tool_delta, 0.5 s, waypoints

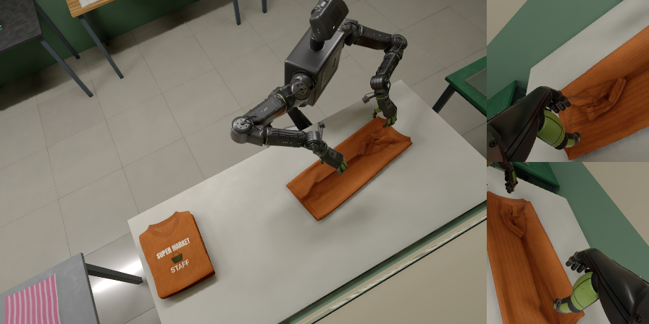R 258 1281 613, -2 100 0, 95 2 -31, 70, tips 15 4 125, 21 90 125, 4 89 126, -12 90 121, -28 91 108. L 549 1361 885, -5 100 4, -62 -6 78, 55, tips 15 -12 125, 21 -82 125, 4 -82 125, -12 -83 121, -28 -84 109. Base. Camera 1479, -10 89 45, 99 12 0

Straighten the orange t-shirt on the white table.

R500500500500500500499t500500500i500500500m500500500r500500500l500500500 L534473557507500507501t500500500i500500500m500500500r500500500l500500500 B500500500
